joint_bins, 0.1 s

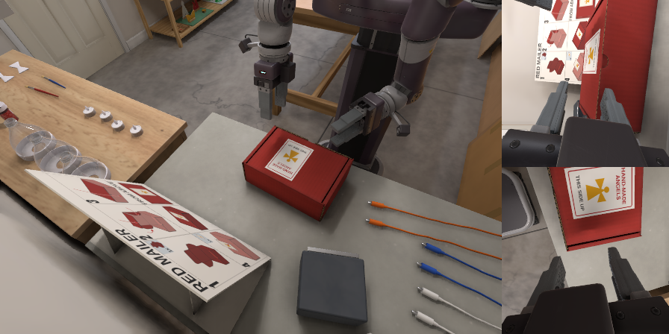R joints -3 32 20 107 17 12 -101, 465 -154 173, 18 7 -98, 98 -4 18, 60. L joints -25 47 76 74 -4 -98 -92, 422 5 112, 87 -47 -16, -13 9 -99, 46. Torso joints 851. Base. Camera 906 90 615, -47 -36 -80, -52 85 -8

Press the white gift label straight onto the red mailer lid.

139 123 128 129 127 134 118 184 150 123 130 133 106 128 120 149 128 128 128 128
